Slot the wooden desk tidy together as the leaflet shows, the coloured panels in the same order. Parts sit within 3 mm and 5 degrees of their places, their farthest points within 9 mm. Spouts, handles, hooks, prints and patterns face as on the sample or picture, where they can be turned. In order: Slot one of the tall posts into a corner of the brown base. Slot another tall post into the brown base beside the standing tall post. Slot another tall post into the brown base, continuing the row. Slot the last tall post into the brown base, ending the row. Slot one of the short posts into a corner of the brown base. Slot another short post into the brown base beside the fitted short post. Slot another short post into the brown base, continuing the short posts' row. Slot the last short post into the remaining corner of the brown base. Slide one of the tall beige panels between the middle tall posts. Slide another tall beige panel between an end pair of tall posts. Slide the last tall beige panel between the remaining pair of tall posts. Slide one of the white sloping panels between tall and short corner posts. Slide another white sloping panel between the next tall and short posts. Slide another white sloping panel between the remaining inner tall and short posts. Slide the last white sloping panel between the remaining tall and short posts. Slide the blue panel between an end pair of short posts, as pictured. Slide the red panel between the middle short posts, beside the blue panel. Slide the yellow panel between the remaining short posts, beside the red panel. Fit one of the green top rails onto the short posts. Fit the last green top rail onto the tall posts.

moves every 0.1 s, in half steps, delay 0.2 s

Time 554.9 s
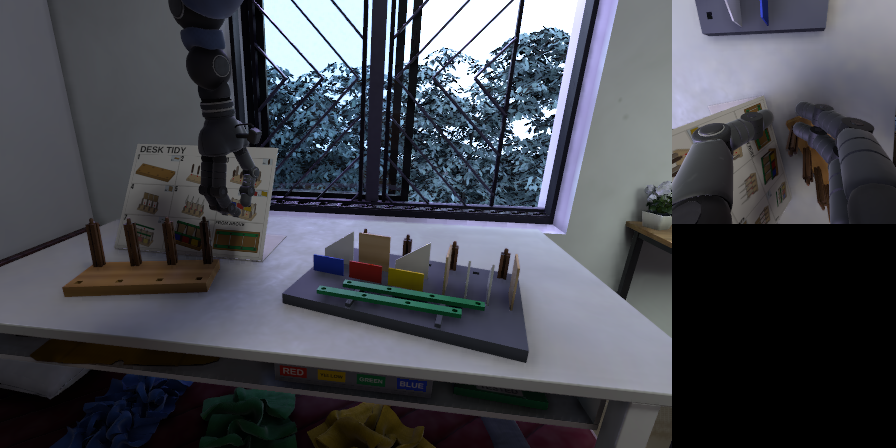C518 R452546430508599512454514412027t500474677i515524678m485524678e512421345

R610502495496512501500e535512451
R611502494497512500500e532514454
R608502493497512500500e529514457
R611502494497512500500e524516463
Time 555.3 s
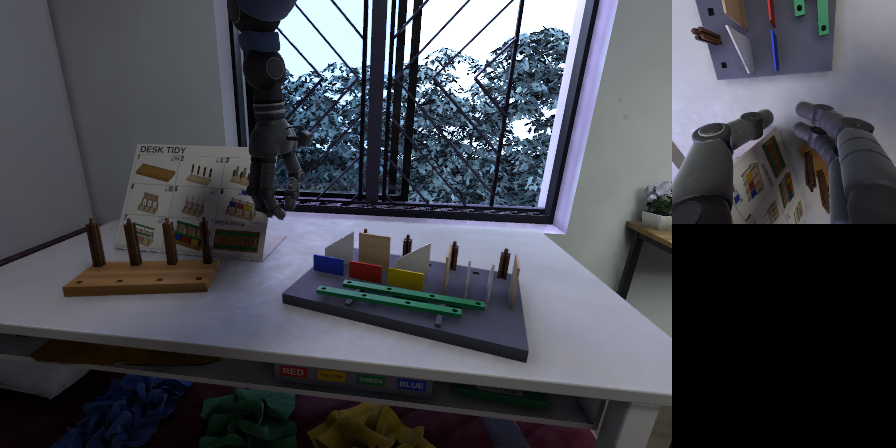C518 R476547429507599508447511416027t500474677i515524678m485524678e520423334

R611502494496510501500e521512466
R611502494496510501500e518512471
R608502493496512501500e514514477
R608502493497512500500e511512482
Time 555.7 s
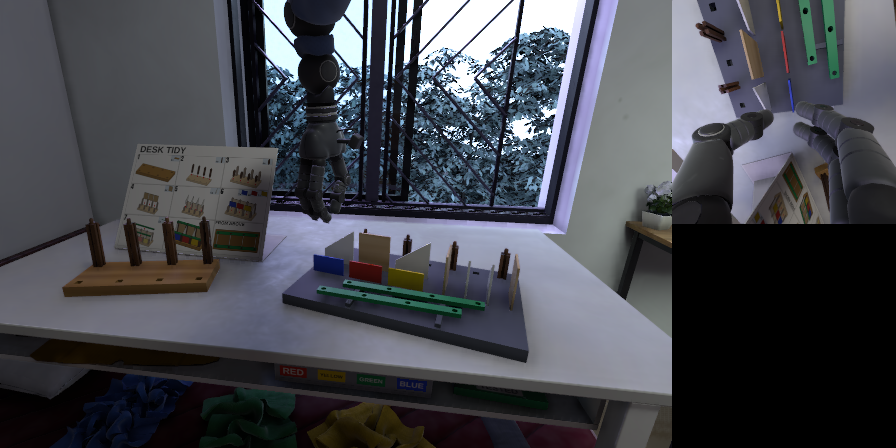C518 R503548428506600504440507420027t500474677i515524678m485524678e525425326

R611502494497512500500
R611500494496512501500
R610502495496510501500
R610502495498510501500e499514508
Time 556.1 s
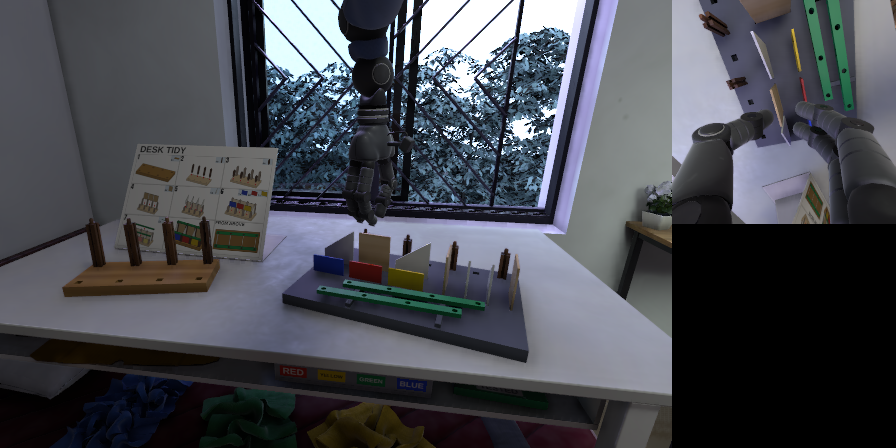C518 R524549427504600501434504425027t500474677i515524678m485524678e527427322

R608500493498512501500
R611500494497512500500
R611502494497512500500
R608502493496510501500
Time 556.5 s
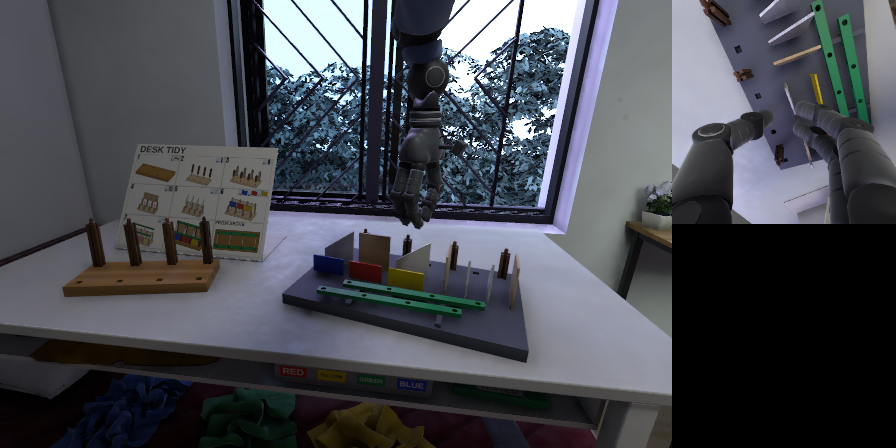C518 R551550426501600498427500431027t500474677i515524678m485524678e526429324

R610504492496510501500
R607508495497512500500
R598512494498510501500
R587518493498508501500
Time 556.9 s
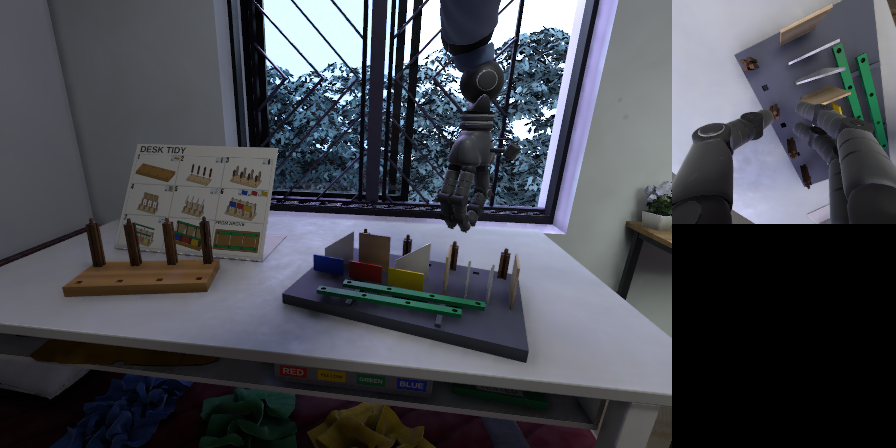C518 R574552425498600496422496438027t500474677i515524678m485524678e523436333

R567524495499506498500e447572586
R543528497497506497500e449572579
R519522497e461558555
R504514499e473546536
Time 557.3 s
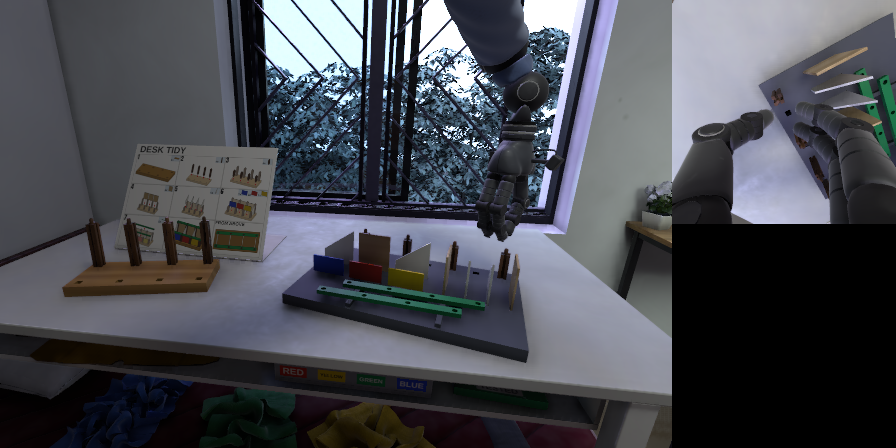C518 R588559424497600494419494441027t500474677i515524678m485524678e514447348

R499504496e484530522
Re486528517
R493496495502500499500e489524515
Re488526516
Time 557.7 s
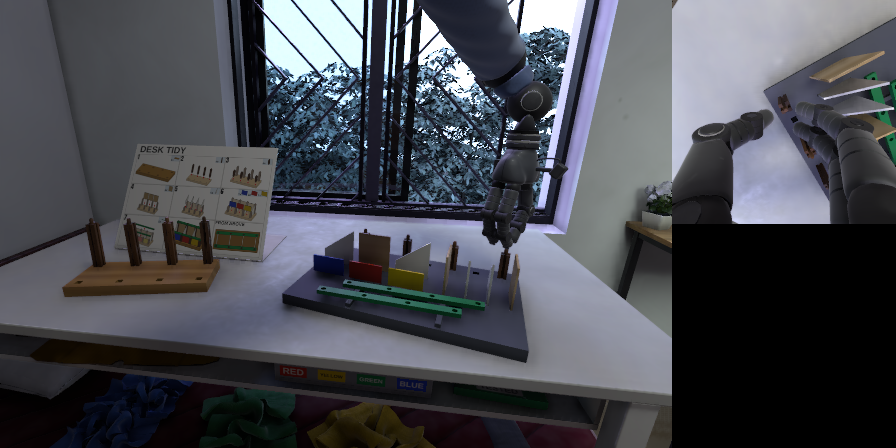C518 R589560425498600494419495441027t500474677i515524678m485524678e513450350

hold
R493498492
hold
hold
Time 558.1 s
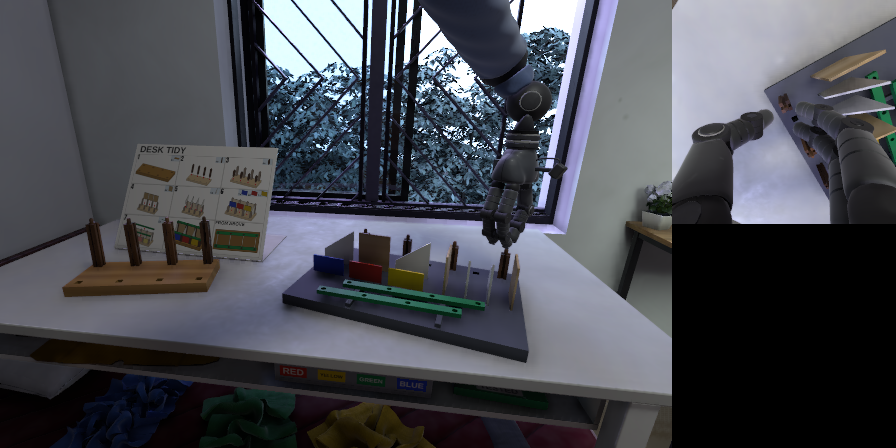C518 R588560425498600495419495441027t500474677i515524678m485524678e513450350

R492502491
R491510492500502500500
R491524492
R492534494
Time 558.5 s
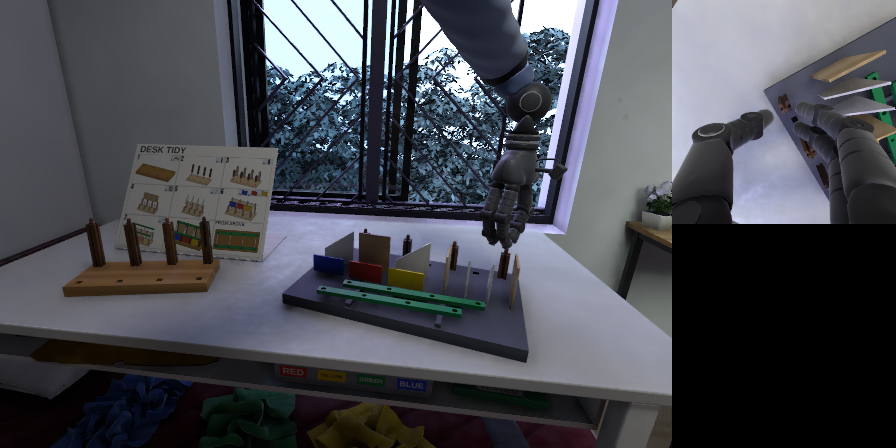C518 R588562424498600495419495442027t500474677i515524678m485524678e513450349

R493538492
R495530494
R492520494
R492510494
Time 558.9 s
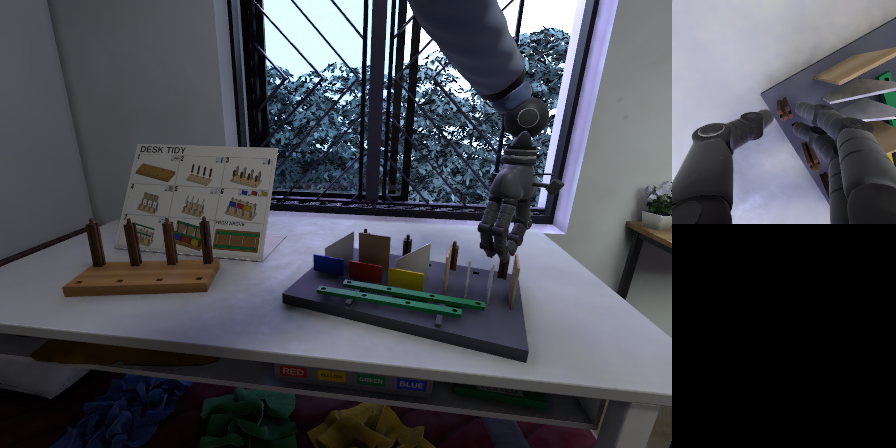C518 R588569424497600495419495442027t500474677i515524678m485524678e512456350

R493502495
hold
hold
Rt500504500i500495500m500496500
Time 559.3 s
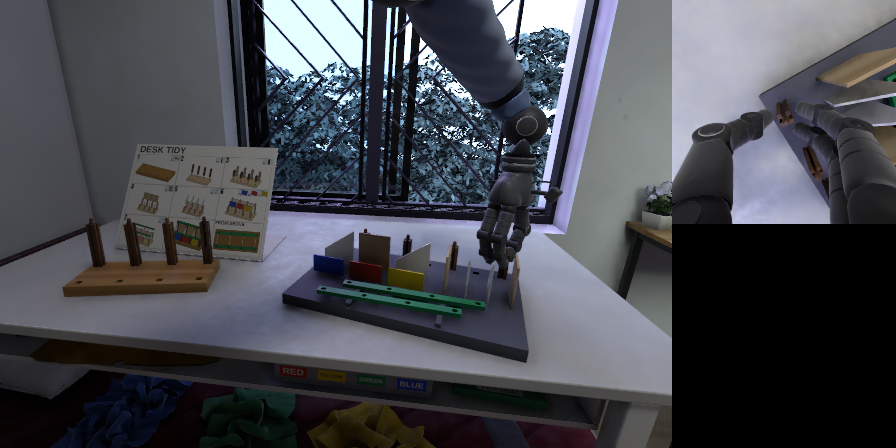C518 R588571424498600495419495442027t500474677i515524678m485524678e512458351

Rt500505500m500495500
R493496492t500505500i500495500m500495500
Rt500505500i500495500m500495500
Rt500505500i500495500m500495500
Rt500505500i500495500m500495500
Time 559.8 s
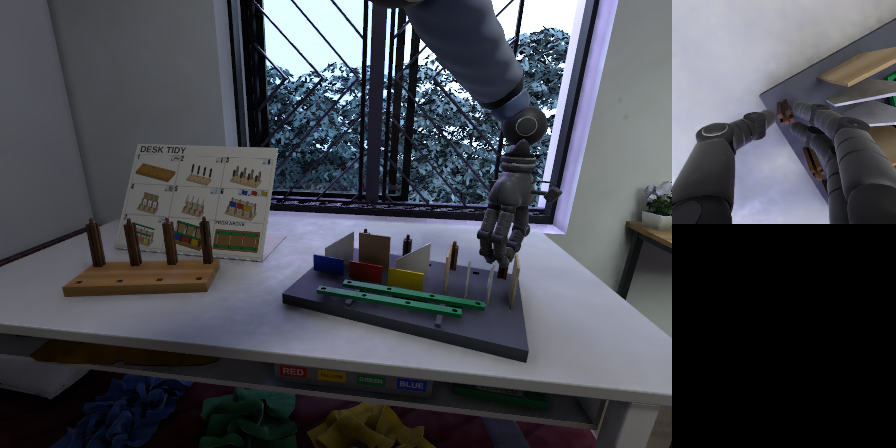C518 R588571424498600495419495442017t500480677i515519678m485519678e512457351

Rt500502500i500498500m500495500
Rt500500499i500499500m500495500
Rm500495500
Rm500495500
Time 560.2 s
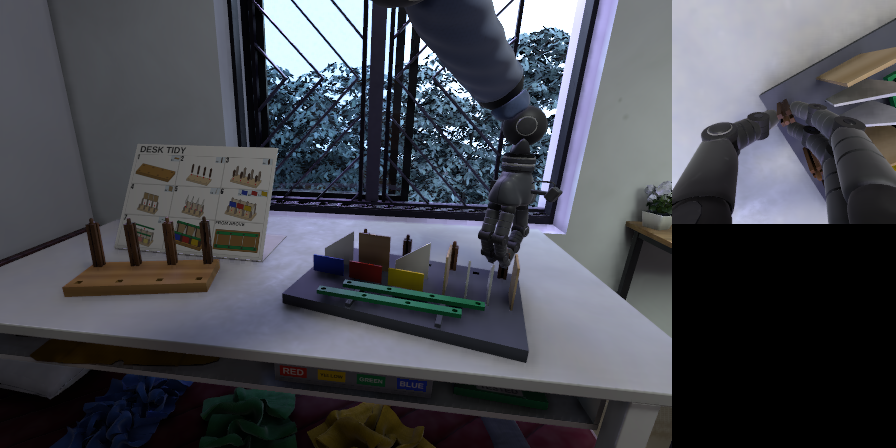C518 R588571424498600495419495442010t500482677i515517679m485514678e512457351

Rt500501500i500497499m500499500
Rt500504499i500495498m500498499
Rt500507498i500494498m500498498
R492486494
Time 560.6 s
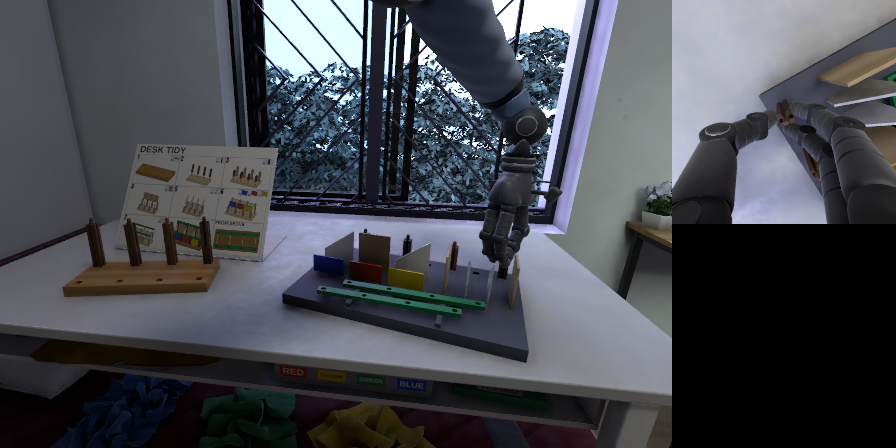C518 R588571424498600495419495442009t500482677i515517679m485510678e512457351

R492474494i500494498m500498499
R493456492i500493498
R493442492
R489422494
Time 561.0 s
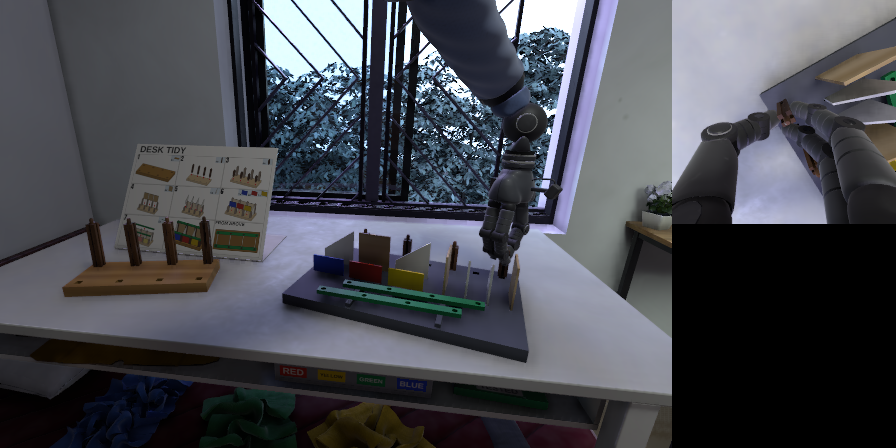C518 R588568424498600495419495442006t500484676i515517679m485507676e513454349

R479406494500502500500
R461400492498506501500
R441406490498508501500
R417428493498510501500
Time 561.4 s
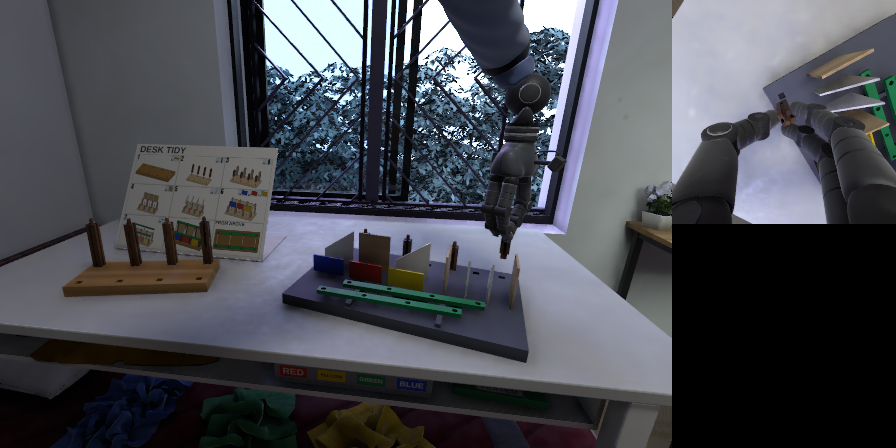C518 R585549424498600495418496443005t500484676i515517679m485507676e518439342

R400452492498512501500
R390478492500514503500e522476452
R386494493500514503500
R386506493500514503500
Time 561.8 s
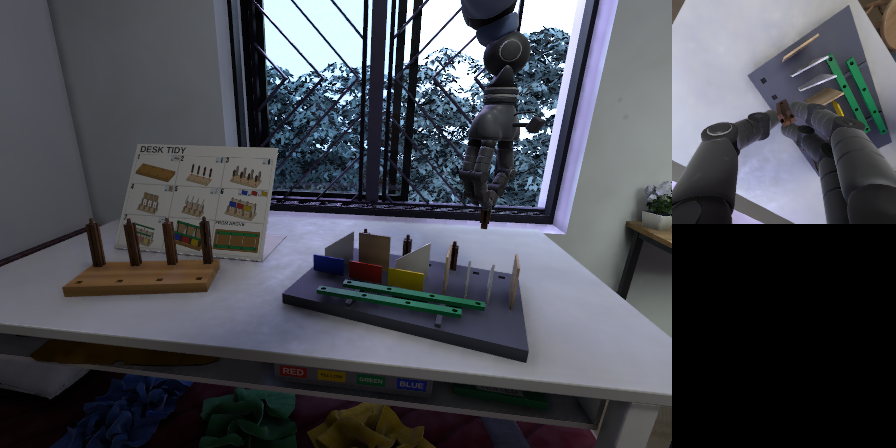C518 R566538423498600496413496450005t500484676i515517679m485507676e525428327

R384510495500514503500
R386510493500514503500
R386510493498516501500e503506495
R387510495498516501500e495488504
